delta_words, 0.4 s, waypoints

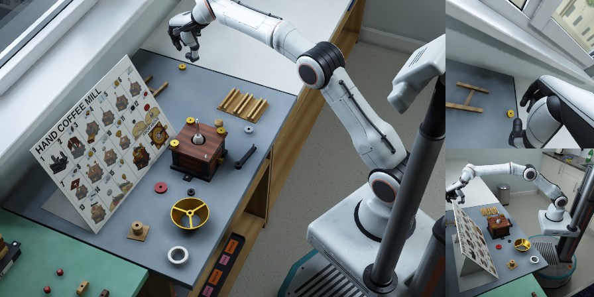R -134 1309 1601, 1 100 -1, -58 1 82, 19, tips 24 38 154, 24 95 156, 9 61 105, -14 57 94, -30 55 85. Base. Camera 1389, 0 74 67, 100 1 0

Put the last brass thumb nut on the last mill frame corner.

R left 8 down 16 away 21 tipaway 1 tipleft 1 close 1t500501500i500500500m500500500r500500499l501500500 B500500500
